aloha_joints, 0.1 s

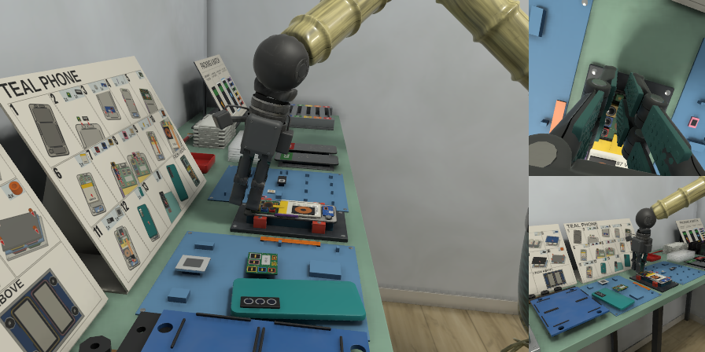R joints 133 -1 60 98 -57 -56 60, 648 249 53, 19 7 -98, 36 -93 0, 12. Torso joints 442. Camera 309 859 338, 42 -84 -34, -89 -46 4
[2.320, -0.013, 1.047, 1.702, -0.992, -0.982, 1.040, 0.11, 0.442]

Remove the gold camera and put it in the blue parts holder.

[2.329, -0.009, 1.052, 1.700, -0.983, -0.990, 1.034, 0.06, 0.442]
